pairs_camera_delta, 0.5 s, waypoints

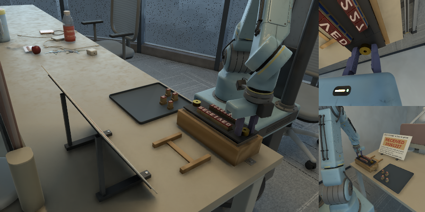R 238 59 688, -5 87 49, 93 -15 34, 30. Camera 1211, 5 -87 -49

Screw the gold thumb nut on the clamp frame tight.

position x=-12 y=-6 z=+8 rotation rx=+2.9 ry=-54.2 rz=-30.7
